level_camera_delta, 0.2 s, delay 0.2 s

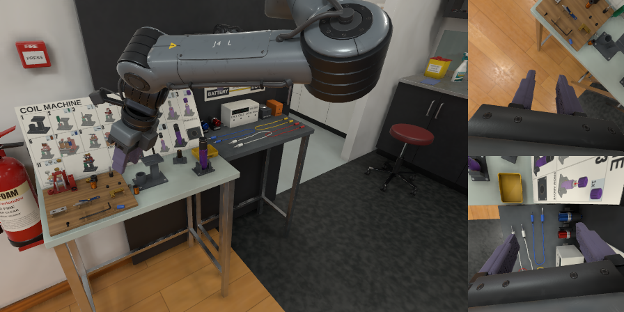R -79 350 1208, -20 98 0, -69 -14 71, 94. L -232 344 528, -39 91 15, 37 0 93, 36. Base. Camera 1523, 2 51 86, 100 -5 0

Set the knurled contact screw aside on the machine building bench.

R500500500500500500500 L500500500500500500500 B500500365
